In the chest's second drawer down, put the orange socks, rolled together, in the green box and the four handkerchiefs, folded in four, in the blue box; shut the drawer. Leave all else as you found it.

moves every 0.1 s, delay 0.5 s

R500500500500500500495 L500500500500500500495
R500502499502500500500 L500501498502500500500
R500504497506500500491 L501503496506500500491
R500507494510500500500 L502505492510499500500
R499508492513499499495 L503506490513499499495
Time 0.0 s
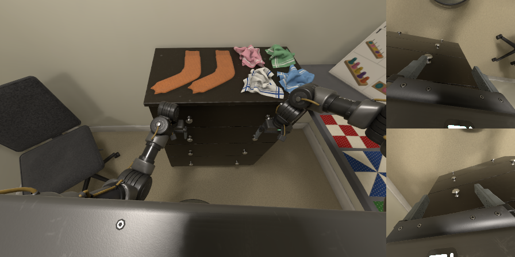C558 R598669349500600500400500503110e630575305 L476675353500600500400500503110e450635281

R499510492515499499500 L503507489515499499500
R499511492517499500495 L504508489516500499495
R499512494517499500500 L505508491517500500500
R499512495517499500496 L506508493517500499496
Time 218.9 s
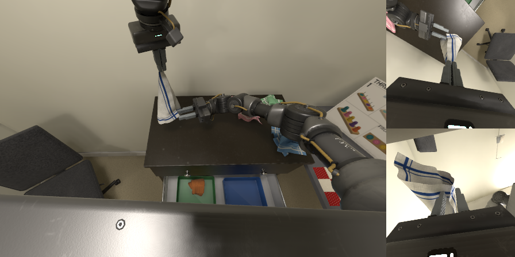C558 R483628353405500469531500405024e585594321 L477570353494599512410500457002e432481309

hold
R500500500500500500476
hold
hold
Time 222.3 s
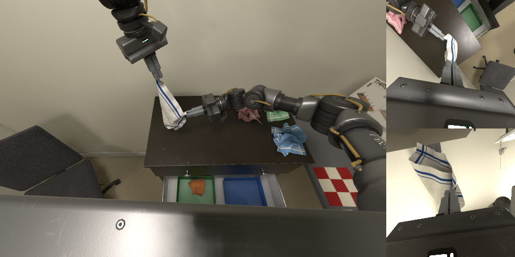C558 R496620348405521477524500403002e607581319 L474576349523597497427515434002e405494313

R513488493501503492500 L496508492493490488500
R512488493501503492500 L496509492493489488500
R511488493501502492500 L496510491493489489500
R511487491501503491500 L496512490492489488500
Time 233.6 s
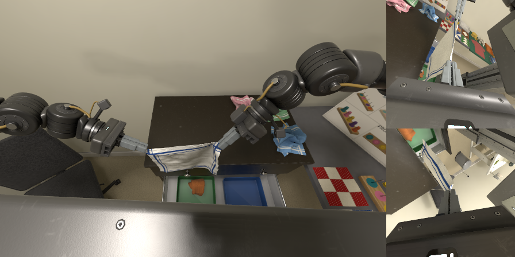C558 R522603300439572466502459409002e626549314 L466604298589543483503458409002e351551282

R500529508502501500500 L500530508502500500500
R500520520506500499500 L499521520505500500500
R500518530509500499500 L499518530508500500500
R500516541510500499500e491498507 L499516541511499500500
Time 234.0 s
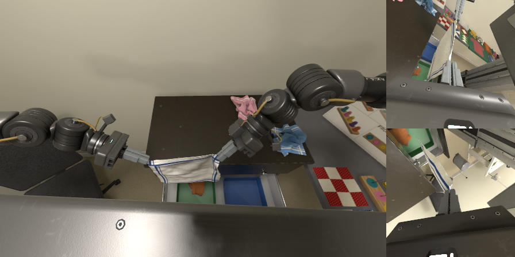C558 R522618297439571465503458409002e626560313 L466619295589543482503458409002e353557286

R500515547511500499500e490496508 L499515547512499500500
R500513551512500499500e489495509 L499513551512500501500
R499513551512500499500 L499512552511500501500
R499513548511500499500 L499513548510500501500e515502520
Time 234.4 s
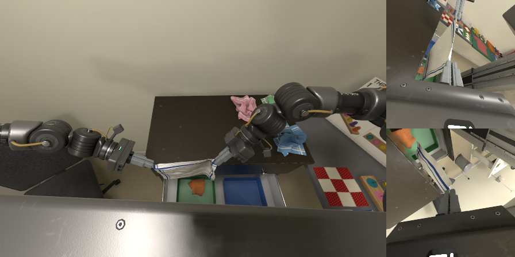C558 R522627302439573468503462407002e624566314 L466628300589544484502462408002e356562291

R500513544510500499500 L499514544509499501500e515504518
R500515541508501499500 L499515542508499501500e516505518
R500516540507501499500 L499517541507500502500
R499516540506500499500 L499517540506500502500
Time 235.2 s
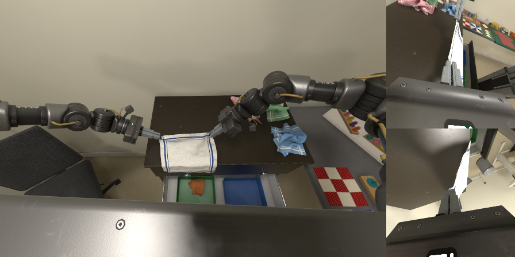C558 R521639338441580489503488401002e615566320 L465640337588547497503488401002e368565305

R500516539506501499500 L499516539505500502500
R499515538505500499500 L499515537505499502500
R499515535504500499500 L499515535505499502500
R500513532504500499500 L499514532504499501500
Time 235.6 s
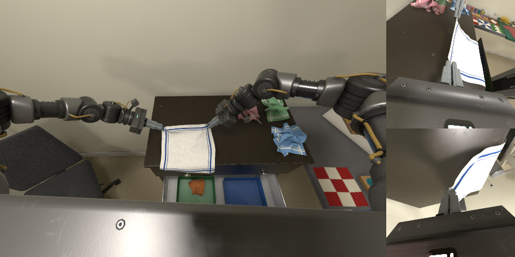C558 R520646355442581495503496400002e607568323 L464647353587550501503496400002e376570312

R500512528504501499500 L499512529504500501500
R500510525504501500500 L499510525503500501500
R500508519503500500500 L500509519503500502500
R501505511 L500505512
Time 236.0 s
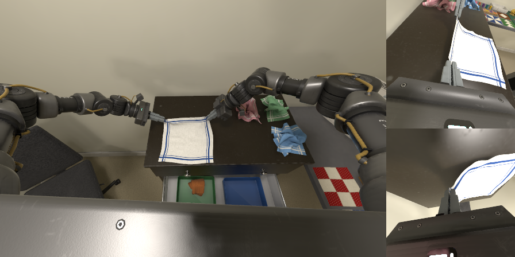C558 R520653372443582501503503400002e597571326 L464654370585552504503504400002e385575318

hold
R500500500
hold
R500499500
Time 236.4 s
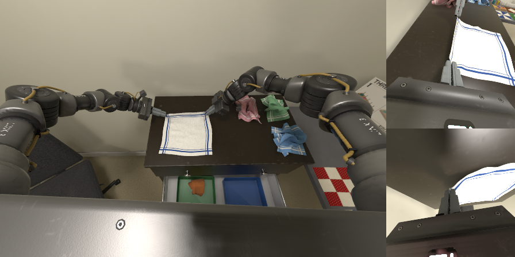C558 R520657381443582505502508400002e588573328 L463658380585553506503507400002e394579322

hold
R500498498501501500500 L500498498
R500494494e512493499 L500494495
R501489489500502500500e517491498 L500490491500501501500
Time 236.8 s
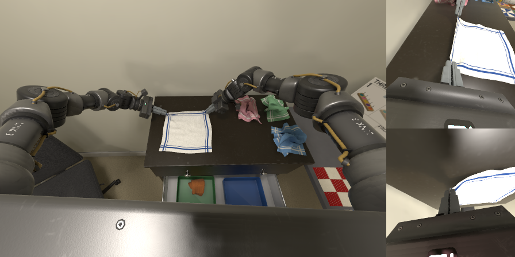C558 R520658383443582505503508400002e587573329 L463659382584553507503508400002e395580322

R501485486500502499500 L500486489501502501500
R501484483500502499500 L500484487501502501500
R501483482500502500500 L500483486500502501500
R501483482 L500482485
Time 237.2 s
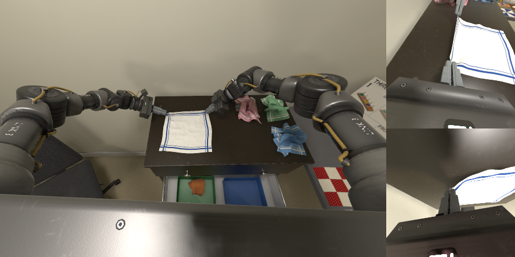C558 R520658382443582506502509400002e589573328 L463659381584553507503508400002e394579322

R500483481 L500482484500501502500
R500481480 L500482481500501502500
R500480479 L499480480
R500480478 L499480478500500501500
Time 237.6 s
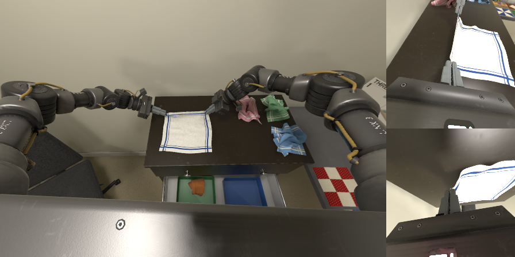C558 R520652377444583508499509400002e597569327 L463653377584554506501509400002e389573321

R499482477500500500500 L499482477500500502500
R500486476 L499486476e485483491
R499492476 L499492476500500502500
R499499476501500499500 L499499475501500502500
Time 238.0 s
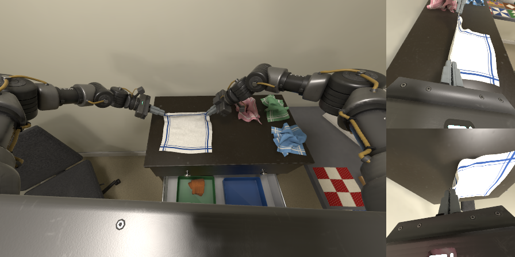C558 R520645369444582508498509400002e604566325 L464646370583556504499509400002e382566318

R499505475503500499500e509501495 L499505474502500502500
R500509474504500498500e510503494 L499508474503500501500
R500511474505500498500 L498511474503500501500
R500513476506500498500 L499513476503500502500
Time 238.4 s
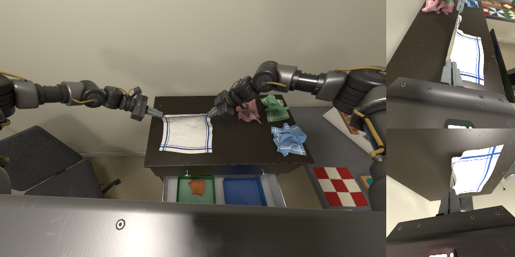C558 R520638360444583509498509400002e610564323 L463640361581558505499509400002e376559315

R500514478507500498500 L499515478504500503500e491511489
R500517479507500498500 L499516480505500503500e492514489
R500520480507501498500 L499520480505499504500e494516490
R500521481507501498500 L499521482505499504500e496512493
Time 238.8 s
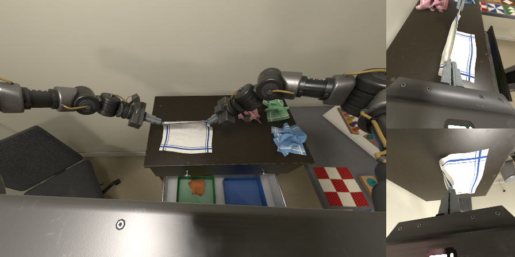C558 R520640350446583512498513401002e613565320 L463641351580559507500512401002e371560310

R500521483507501498500 L499521483506499504500
R500519486507500498500 L499519486505500503500
R500517488506500498500 L499517487504499503500
R501514490505500498500 L499514489504499503500
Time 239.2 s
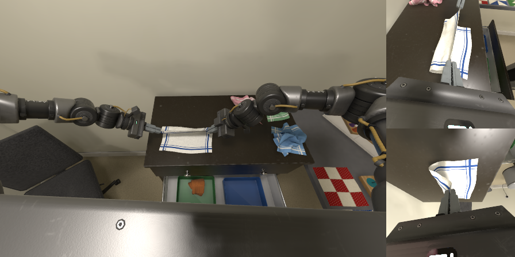C558 R520647341448583520498522403002e615572318 L463648342578562510499518402002e368565306

R501514490505501498500 L499513490504499502500
R500513491505501499500 L499513491503500502500
R500512491504501499500 L499512492503499502500
R501509493503501499500 L499510493502499502500
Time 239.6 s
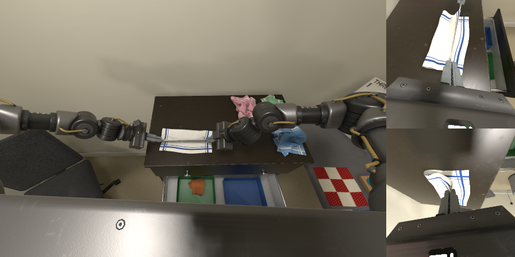C558 R519655335451582529499533405002e615580315 L463657335574565516499525403002e368570304

R501508495503500499500 L499508494502499502500
R500505497503500499500 L499507496
R500503498 L499506498
hold
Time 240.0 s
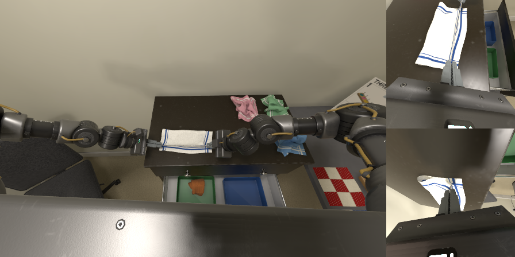C558 R520661331453581535498538408002e615586312 L463662332572566520499529404002e368573303

hold
hold
hold
hold
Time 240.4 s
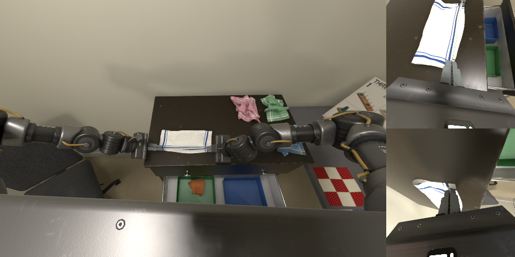C558 R519663330454580537498541409002e615590310 L463663331572566522500532405002e367575302

R500500502
hold
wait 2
R500499500500500500510 L499501500499500501510
R500499500500500500514 L499500500499500501514
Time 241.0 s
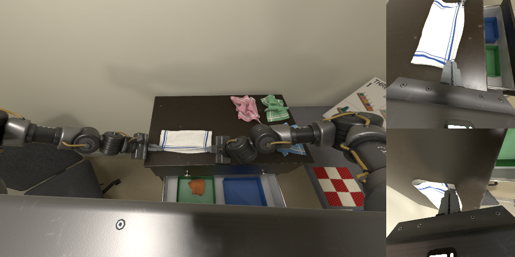C558 R520663330454580537498541409002e615590310 L463663330572566522500532405002e367575302

L499500500
hold
R500499500 L500499499
hold
hold
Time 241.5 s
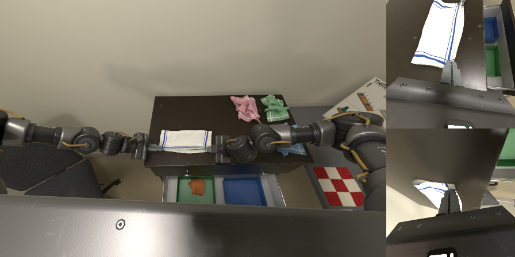C558 R520663330454580537498541409016e615589310 L462663330571567521499531405012e367575302

hold
hold
R502496497 L496496499
R505491494 L492492497
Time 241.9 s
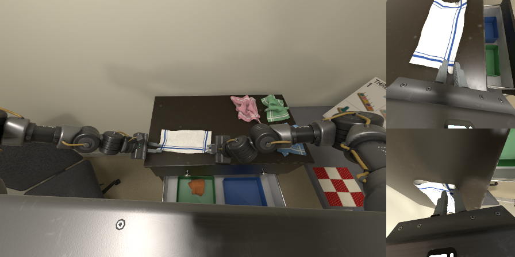C558 R520663330454580537498541409016e616589310 L462663330571567521499531405016e367575302

R508487493e507488501 L488487496
R509486493 L487485496
R510485496499500500500 L487483500500500501500
R510485499498500499500 L488483504498500502500e490488491
R510484502497500499500 L489482509496499505500
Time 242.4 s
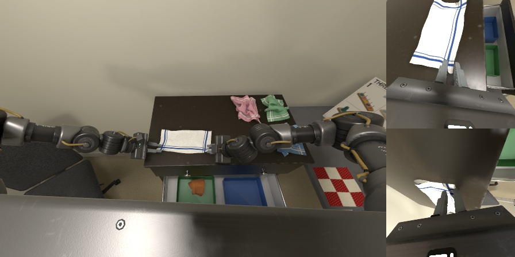C558 R520661328454580537498541409016e617588310 L461662330571567521499531405016e366573300

R510484503497501498500 L488481512494498507500
R510484503496501498500 L489480515494498508500
R510485503496501497500 L490482516494499508500
R508487503496500498500 L492485514494499508500
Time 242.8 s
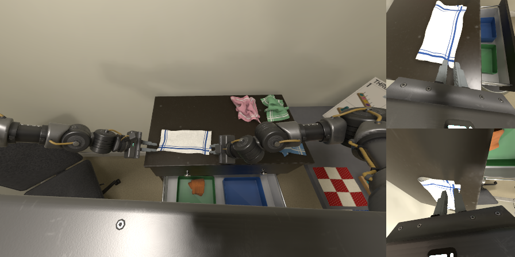C558 R524656327454581537498541409016e620582311 L456656329570568521499531405016e362568297

R506489502497500498500 L493487511495499507500
R504494502 L496493506
L499497502
hold
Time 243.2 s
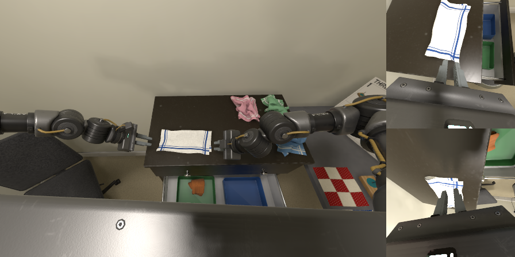C558 R528649328456583534498537407016e620573314 L452649334564575517499523403016e361560299

hold
hold
L500500500
R500501499
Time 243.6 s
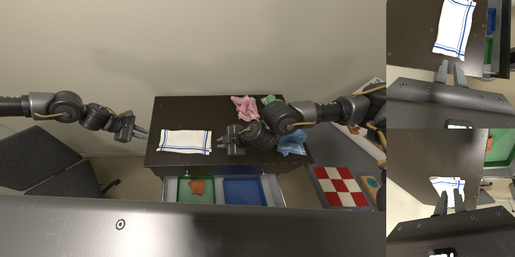C558 R530646329458585531499534406016e620569315 L449644338558581514498518402016e363555301

hold
hold
hold
R498500500501498499500 L501500501499498500500
R496500500502495497503 L501500502498496501503
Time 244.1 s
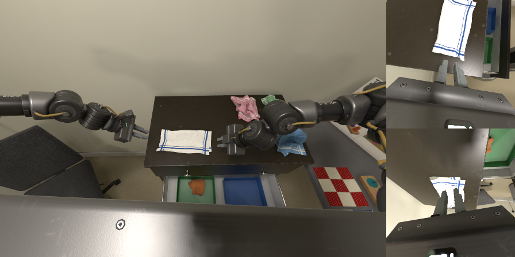C558 R530646329458585531499534406016e620569315 L449644338558581514498518402016e363555301

R495500500504493496500 L501500503498495501500
R495500500504492495500 L501500504498495501500
R495500499505491494500 L501501504498494501500
R494499500505491494500 L502501504497494502500
R494499500506490493500 L502501504497493502500
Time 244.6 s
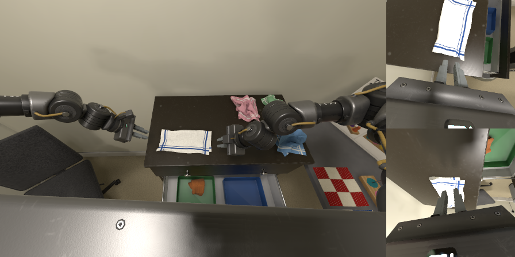C558 R529646329458585531501535406016e619569316 L449644338557581514500517401016e363555302

R493500500506488493503 L502500505497493502500
R493500500507487492500 L502500505497492502503
R493500500507487492500e480490512 L501500506497492502500
R493500500507487491500e477490513 L502500506497492502500
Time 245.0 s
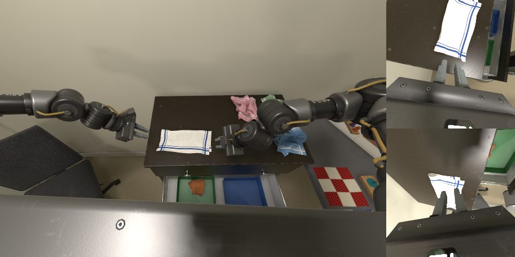C558 R527646329461586532514540409019e614568320 L450645339555582516507514401019e364555303

R493500500507486491500 L502500506497492502504
R492500500508485491500 L502501506496491502500
R492499500508485490503 L502501506496490502500
R491499500508485490500 L502501506496490502500
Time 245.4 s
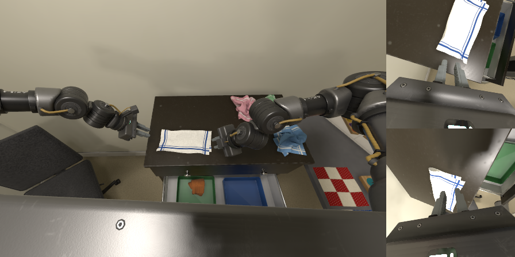C558 R525646329464587533533545417022e607565324 L451645341551584517517510402019e366555306

R491499500508484490505 L502501506496490503500
R491500499508484490500 L502501507496490503500
R490499500509484490500 L503500507496490503503
R490500500509484490500 L502500507495490502500
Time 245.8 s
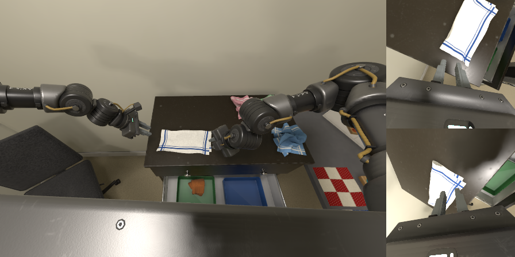C558 R522646329468588536554548431022e598563328 L451645344547586519528506404024e369554309

R489500500509484490500 L502500506495489502504
R488499500508484490500 L502501506495489502500e513494511
R488499501508484490503 L503501506496489503500
R489499501508485490500e467491503 L503501507496489503500
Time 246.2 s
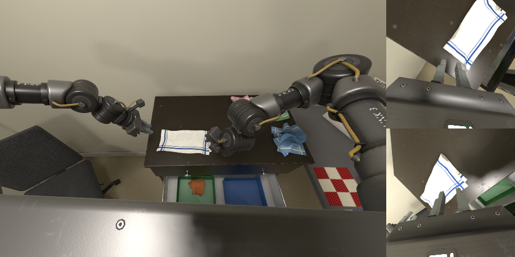C558 R518646329472588539573546450027e587561331 L452646346541589520541502409024e373554313

R488500500509485490504e464493502 L503500506495489503500
R487499500508485490500e467493501 L503500506495489503503
R486498500508486491500 L503500505495488503500
R486499500507487491500 L503502504495488503500
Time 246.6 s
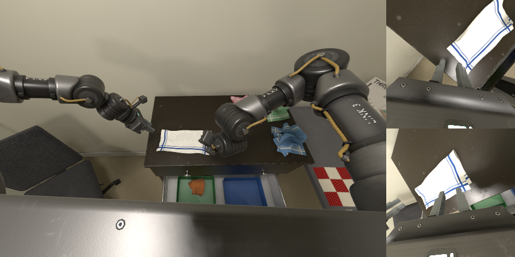C558 R514646329474586544588540473027e576559333 L453646349536591520554497416028e378552317

R486500500507487492500e469491498 L504500505495488503500
R485500500507487492503 L504500505495489503500
R485499500506488493500 L503501504496489503500
R484499501506489493500 L503501503496489503503
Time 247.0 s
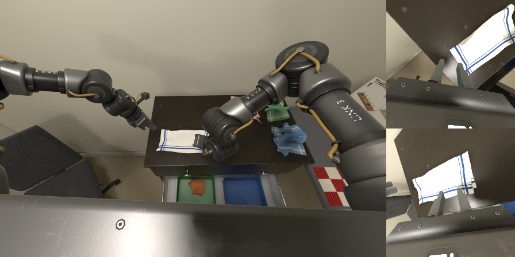C558 R508645329476584549596527499031e563556333 L454646352528594518568494427031e384550321

R483499501505490493500 L503501503495488503500
R483499500505490494500 L504501503495488503500
R483499500505491495500 L504501503495489503500
R483500500504493496503 L504501502495490503500
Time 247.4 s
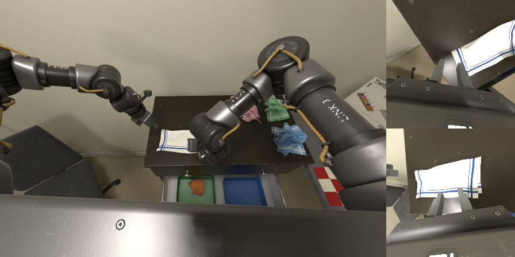C558 R502645329477582553597516519034e551554332 L455646354522596516579492439031e389549325

R482500500503494496504 L504501501495489502500
R481499501502496497500 L504501500496489502500
R480499500502497498500 L504501500496489503503
R478500501 L505501500496489503500
